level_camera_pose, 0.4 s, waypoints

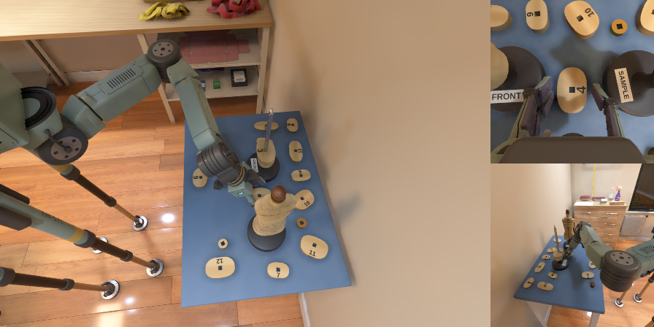R 50 711 305, 48 88 2, 4 0 -100, 67. Base. Camera 1518, 1 86 51, 100 -1 0
R513678326548588502504500400067 B500500500

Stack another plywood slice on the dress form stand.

R513678326548588502504500400046 B500501500
